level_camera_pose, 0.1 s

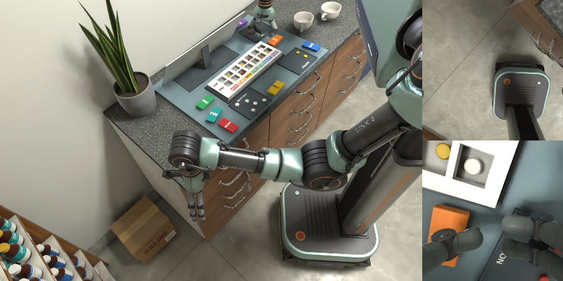R 120 861 1140, -5 100 1, -91 -5 40, 15, tips 0 -17 130, 12 16 131, -12 15 131. L -132 793 365, 0 100 0, 9 0 100, 126, tips 0 75 145, 12 -74 147, -12 -74 147. Base. Camera 918, -11 82 56, 99 13 0
R530715535495600501409495540015t500500500i500500500m500500500 L467698341500600500509500600126t500500500i500500500m500500500 B500500500

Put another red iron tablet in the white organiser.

R532715545495600502429495570015
